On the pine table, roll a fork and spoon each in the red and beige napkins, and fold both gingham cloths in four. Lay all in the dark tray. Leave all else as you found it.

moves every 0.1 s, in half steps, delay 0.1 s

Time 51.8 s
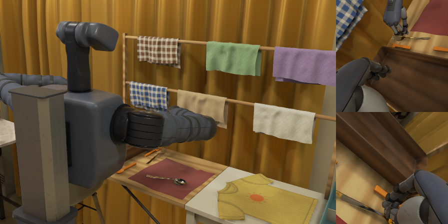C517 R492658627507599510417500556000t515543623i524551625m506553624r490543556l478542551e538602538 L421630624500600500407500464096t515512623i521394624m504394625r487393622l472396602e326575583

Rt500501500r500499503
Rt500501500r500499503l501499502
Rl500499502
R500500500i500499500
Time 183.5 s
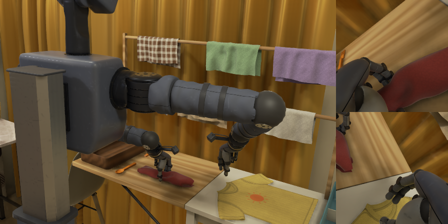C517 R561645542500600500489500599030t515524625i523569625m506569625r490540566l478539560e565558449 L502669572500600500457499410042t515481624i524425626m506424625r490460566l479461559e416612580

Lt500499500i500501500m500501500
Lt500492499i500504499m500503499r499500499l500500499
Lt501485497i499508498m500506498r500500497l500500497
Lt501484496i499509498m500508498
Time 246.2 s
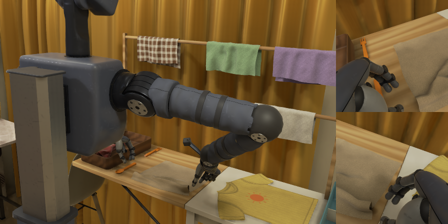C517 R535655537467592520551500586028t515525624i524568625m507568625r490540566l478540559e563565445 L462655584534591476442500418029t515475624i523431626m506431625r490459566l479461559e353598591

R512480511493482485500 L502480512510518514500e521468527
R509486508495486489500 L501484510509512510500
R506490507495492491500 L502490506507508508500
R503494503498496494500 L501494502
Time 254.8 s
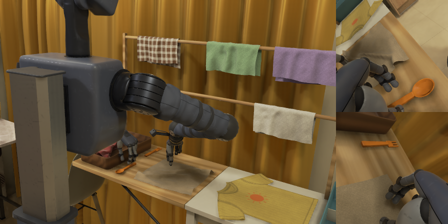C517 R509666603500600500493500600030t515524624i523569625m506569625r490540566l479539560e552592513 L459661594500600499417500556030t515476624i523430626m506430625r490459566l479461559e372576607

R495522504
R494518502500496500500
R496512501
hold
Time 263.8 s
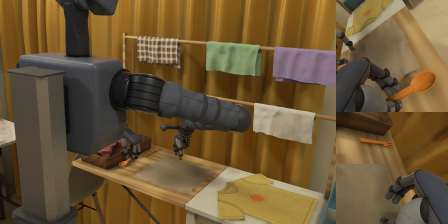C517 R521654594503600501481500598030t515524624i524569625m506569625r490540566l479539560e560582505 L464659594500600499409500541009t515466625i524442626m506441625r490458556l478458551e375572608

R549484429497506505500e526470427 L509496495500484500500
R545488434497506503500e521470431 L510498497500484500500
R543490441499504502500e514476437 L511498495500484500500
R539492449501504502500 L513498494500482500500
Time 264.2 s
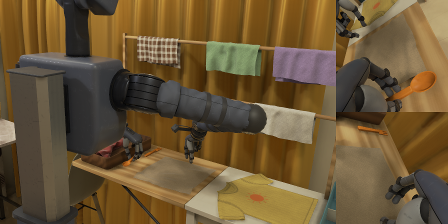C517 R531651579501600500485500599030t515524624i524569625m506569625r490540566l479539560e566576488 L467658593500600500404500530009t515466625i524442626m506441625r490458556l478458551e377568609

R537494451500506500500 L514498492500482500500
R537496449 L517500488500480500500
R539496449498504501500 L521500487500476500500
R539496450498506501500 L525500486500472500500
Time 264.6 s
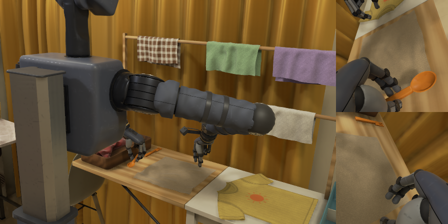C517 R540650567501600500489500599030t515524624i524569625m506569625r490540566l479539560e568572475 L470658591500600500401500515009t515466625i524442626m506441625r490458556l478458551e379570609

R537496451500506500500 L528500487500470500500
R536496454500504500500 L529500487500470500500
R536496454500504500500 L531500484500470500500e520540490
R533496457500504500500 L533500484502470499500e526538490
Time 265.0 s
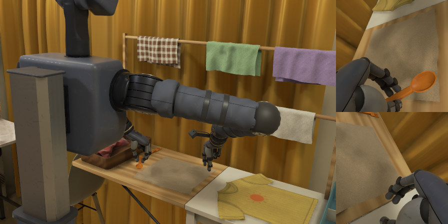C517 R548649557500600500493500600030t515524624i524569625m506569625r490540566l479539560e568568463 L477658588500600499400499492009t515466625i524442626m506441625r490458556l478458551e380580607

R530498462500504500500 L533500484502470499500
R528498467500504500500 L532500482500470500500
R522498470498504501500 L533498484500470500500
R517498474498504501500 L531498484500472500500
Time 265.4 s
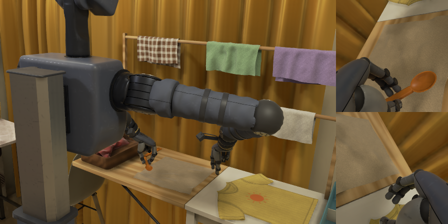C517 R555648548500600500496500600030t515524624i524569625m506569625r490540566l479539560e566565454 L484658584500600500405499470009t515466625i524442626m506441625r490458556l478458551e386588605

R515498479500504500500 L529500485500474500500
R510500484500504500500 L527502486502474499500
R507500489 L527502486502474499500
R506500492500502500500 L529502485500474500500
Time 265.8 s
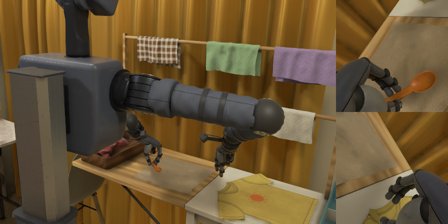C517 R558648544500600500499500600030t515524624i524569625m506569625r490540566l479539560e565563449 L490658581500600500413500450009t515466625i524442626m506441625r490458556l478458551e394595601

R506500492500504500500 L531502484500472500500e548520479
R503500491 L530504483500472500500e550518479
R503500491500502500500 L530506483502472499500
R504500493500502500500 L531506484500472500500
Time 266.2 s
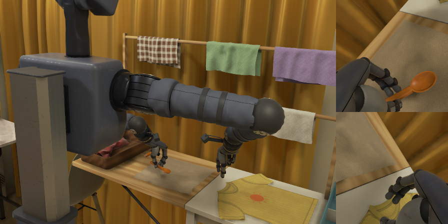C517 R559648542500600500501500600030t515524624i524569625m506569625r490540566l479539560e564562448 L497659577500600499426500433009t515466625i524442626m506441625r490458556l478458551e404600597

R504498493500502500500 L529506485500474500500
R503500495500502500500 L527508486500476500500
R501500496 L525508486500478500500
R501500496500502500500 L522508489502482499500
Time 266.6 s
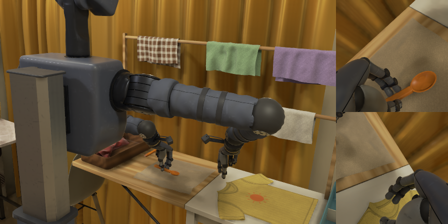C517 R560648541500600500502500600030t515524624i524569625m506569625r490540566l479539560e564562446 L504660574500600499440499420009t515466625i524442626m506441625r490458556l478458551e414604590

R501500498 L516508491502486499500
R501500498 L510508493500490500500
L507510496500494500500
L504512499500496500500
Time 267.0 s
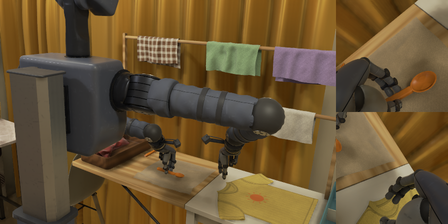C517 R560648540500600500503500600030t515524624i524569625m506569625r490540566l479539560e564562446 L507662572500600500449500414009t515466625i524442626m506441625r490458556l478458551e420607585

L502514499
L500516500e503500497
L500518500
L500518500
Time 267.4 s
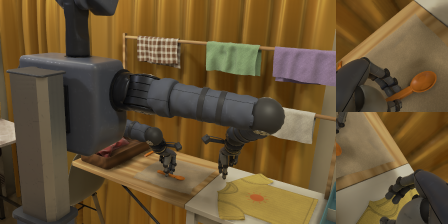C517 R560648540500600500503500600030t515524624i524569625m506569625r490540566l479539560e564561446 L507666572500600500450500413009t515466625i524442626m506441625r490458556l478458551e421608584

L499518498
L500512500
L500508500
hold
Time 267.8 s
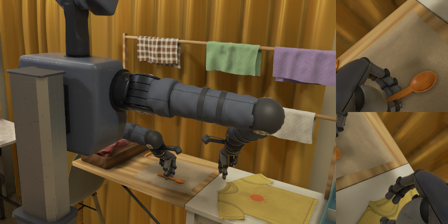C517 R560648540500600500503500600030t515524624i524569625m506569625r490540566l479539560e564561446 L508669572500600500450500414009t515466625i524442626m506441625r490458556l478458551e421609583

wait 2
Lt501495499i499504499m500503499
Lt499500500i500501500m500501500
L500500500t500501500i500498500m500498500
Lt500502500i500497500m500497500
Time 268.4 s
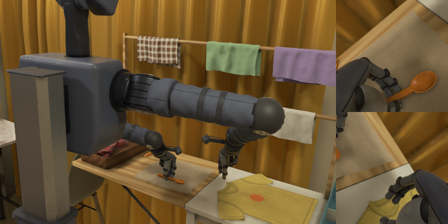C517 R560648540500600500503500600030t515524624i524569625m506569625r490540566l479539560e564561446 L508669572500600500450500414011t515467625i524442626m506441625r490458556l478458551e421609582

Lt500503500i500495500m500496500
Lt500506500i500493500m500494500r500501502l500501501
Lt500504500i500495500m500496500r500502506l501503503
Lr500501505l500501504
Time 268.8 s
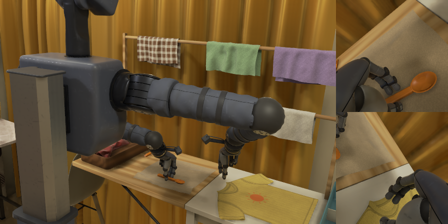C517 R560648540500600500503500600030t515524624i524569625m506569625r490540566l479539560e564561446 L508669572500600500450500414019t514470625i524437626m506436625r490458556l478458551e421609582

Ll500501503
Lr500500502l500499504
Lr500500502l501501504
Ll501501504
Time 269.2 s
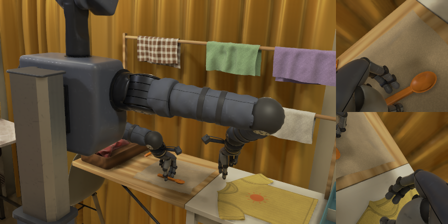C517 R560648540500600500503500600030t515524624i524569625m506569625r490540566l479539560e564561446 L508669572500600500450500414024t514472625i524434626m506434625r490459561l478460555e421609582

Lr500500502
Lr500500502
Lr500500502
L500498500r500500502
L498494501
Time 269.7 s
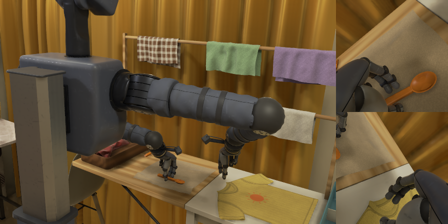C517 R560648540500600500503500600030t515524624i524569625m506569625r490540566l479539560e564561446 L508669572500600500450500414024t514472625i524434626m506434625r490459565l479461559e421609582

L498488501
L499482502500502500500
L499480502
L497478503500502500500
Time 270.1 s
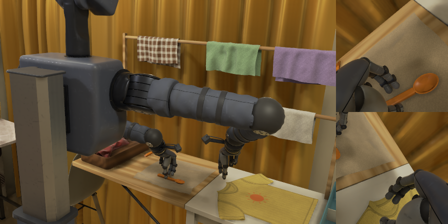C517 R560648540500600500503500600030t515524624i524569625m506569625r490540566l479539560e564561446 L507666572500600500449500414024t514472625i524434626m506434625r490459566l479461559e420608583

L497478503
L497480505500502500500
L496484507501504502500
L493486511501508502500e491484517
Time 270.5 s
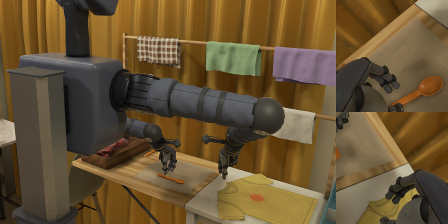C517 R560648540500600500503500600030t515524624i524569625m506569625r490540566l479539560e564561446 L507662573500600500448500415024t514472625i524434626m506434625r490459566l479461559e420607585

L490488516500514500500e482482524
L486488523499518498500e471484528
L480488529500522500500e462482532
L477488534500526500500e456478534
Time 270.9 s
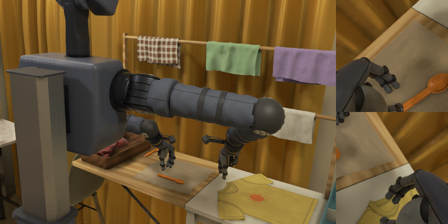C517 R560648540500600500503500600030t515524624i524569625m506569625r490540566l479539560e564561446 L504659577500600500438500421024t514472625i524434626m506434625r490459566l479461559e416603590

R500498500 L475490535498528501500e452476533
L476490537500528500500e451472532
L476492537500528500500
L477492534500528500500
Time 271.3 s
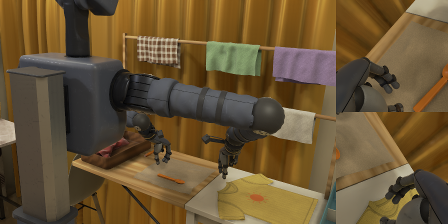C517 R560648540500600500503500600030t515524624i524569625m506569625r490540566l479539560e564561446 L499657585500600500423500436024t514472625i524434626m506434625r490459566l479461559e406598597

L479494534499526498500
L481496529498522499500
L484496524498518501500
L490496516500512500500
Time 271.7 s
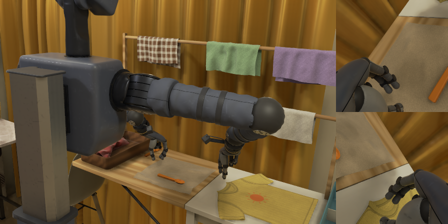C517 R560648540500600500503500600030t515524624i524569625m506569625r490540566l479539560e564561446 L495656592500600500412500452024t514472625i524434626m506434625r490459566l479461559e397593602

L494498508500506500500
hold
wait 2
L500498500
R500498500e499506496 Le501500504
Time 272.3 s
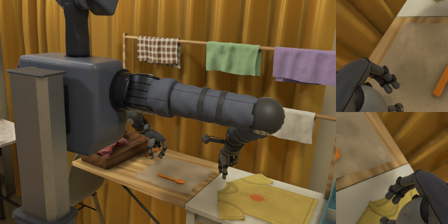C517 R560648540500600500503500600030t515524624i524569625m506569625r490540566l479539560e564561446 L493655594500600500410500456024t514472625i524434626m506434625r490459566l479461559e394591603

Re498512492 Le502504506
Re497518489 Le500510506
Re494524487 Le498514507
R498498501e494528487 Le498516509
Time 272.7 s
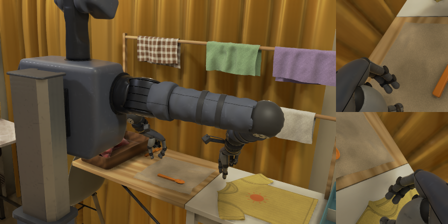C517 R560648540500600500503500600030t515524624i524569625m506569625r490540566l479539560e563564444 L493655594500600500410500456024t514472625i524434626m506434625r490459566l479461559e394592604

Re494528487 Le500518508
Re494528487 Le500518506
R500500500e495528489 Le500516506
Re495524491 L500500500e499512504
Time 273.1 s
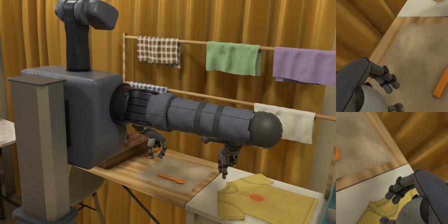C517 R560648540500600500503500600030t515524624i524569625m506569625r490540566l479539560e562570442 L493655594500600500410500456024t514472625i524434626m506434625r490459566l479461559e394596606

Re498518494 L500500500e501510504
R500502500 Le501506502
hold
R500500500
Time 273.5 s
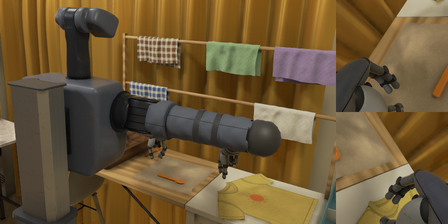C517 R560648540500600500503500600030t515524624i524569625m506569625r490540566l479539560e561574440 L493655593500600500410500456024t514472625i524434626m506434625r490459566l479461559e394598606

hold
hold
L499502504500502500500t501499500i499501500m500501500
L498502509500506500500
L495500518500512500500
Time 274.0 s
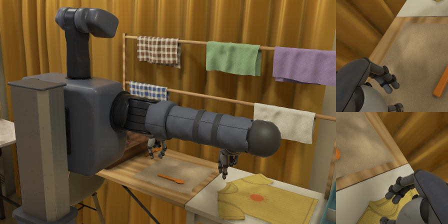C517 R560648540500600500503500600030t515524624i524569625m506569625r490540566l479539560e561574440 L493655594500600500410500457023t515472625i524435626m506434625r490459566l479461559e394598606

L495500525502516501500
L495500531502518501500
L492502536502522499500
L490502543502526499500
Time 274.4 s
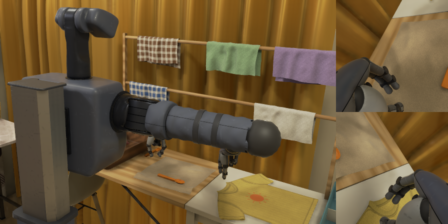C517 R560648540500600500503500600030t515524624i524569625m506569625r490540566l479539560e561574440 L492656600499600501405500469022t515472625i523435626m506435625r490459566l479461559e391596607

L491502545502528499500
L491502545502528499500
L491502547502528501500
L491502547502530501500
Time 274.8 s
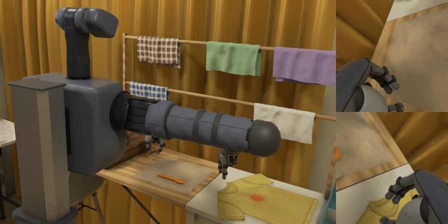C517 R560648540500600500503500600030t515524624i524569625m506569625r490540566l479539560e561574440 L490656610500600503401500489022t515472625i523435626m506435625r490459566l479461559e388592608

L491502545502530499500
L491502540501528498500
L492502536502526499500
L491506534504526499500
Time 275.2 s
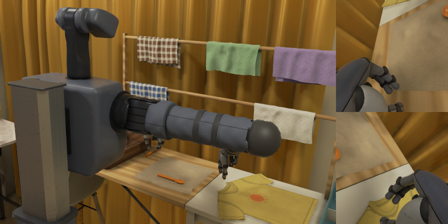C517 R560648540500600500503500600030t515524624i524569625m506569625r490540566l479539560e561574440 L488657620501600504401500511022t515472625i523435626m506435625r490459566l479461559e388592609

L491508534504526499500
L491512534502528501500
L492516536502530499500
L492518536504530499500
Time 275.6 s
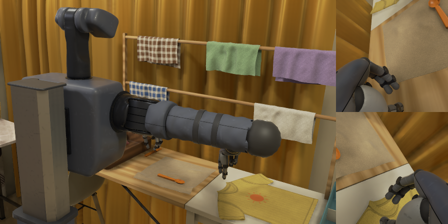C517 R560648540500600500503500600030t515524624i524569625m506569625r490540566l479539560e561574440 L486659627502600506405500532022t515472625i523435626m506435625r490459566l479461559e391595608

L491518532504528499500
L494516527502524499500
L492516523502520499500
L495512518502516499500
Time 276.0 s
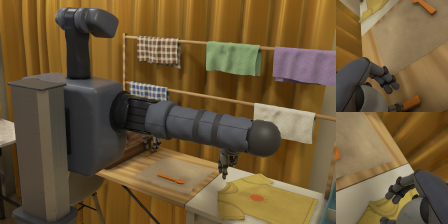C517 R560648540500600500503500600030t515524624i524569625m506569625r490540566l479539560e561574440 L485662634504600507413500550022t515472625i523435626m506435625r490459566l479461559e397599606

L497508511500510500500
L499502504500504500500
hold
hold
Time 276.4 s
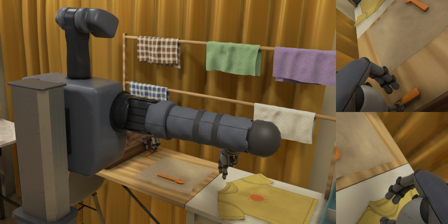C517 R560648540500600500503500600030t515524624i524569625m506569625r490540566l479539560e561574440 L485664636505600507417501555022t515472625i523435626m506435625r490459566l479461559e402600605

L498500501
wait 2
L500504500
L500508500
L500514500e509498502
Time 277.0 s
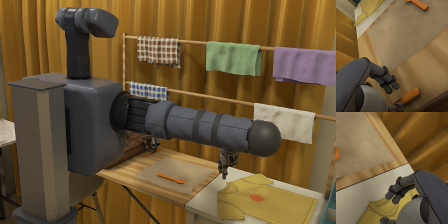C517 R560648540500600500503500600030t515524624i524569625m506569625r490540566l479539560e561574440 L484664636505600507417500555022t515472625i523435626m506435625r490459566l479461559e402600605

L498516501498500501500e510500499
L500516500
L500518500
L498516501501500502500
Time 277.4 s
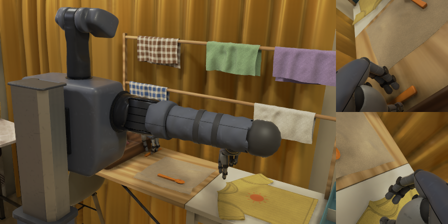C517 R560648540500600500503500600030t515524624i524569625m506569625r490540566l479539560e561574440 L484668636505600506417501555022t515471625i523435626m506435625r490459566l479461559e403600604

L496512501t500500499
L497510503498500501500
Lt500501499
Lt499502500
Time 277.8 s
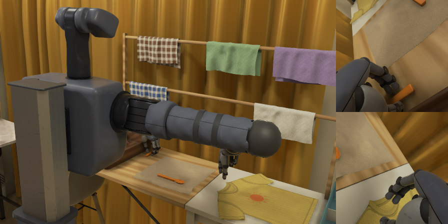C517 R560648540500600500503500600030t515524624i524569625m506569625r490540566l479539560e561574440 L485669636503600506417500555020t515470624i523435626m506435625r490459566l479461559e405601604

hold
hold
Lt500497501i500506500m500505500
hold
Lt500496501i500506500m500505500
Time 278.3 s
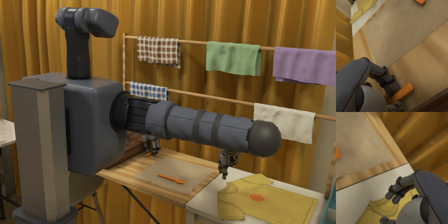C517 R560648540500600500503500600030t515524624i524569625m506569625r490540566l479539560e561574440 L485669636503600506417499555019t515470624i523436626m506436625r490459566l479461559e405601604

Lt500494500i500507500m500505500
Lt500498499i500502499m500505500
Lt500499499i500502499m500503500
Lt501492498i499505498m500502499
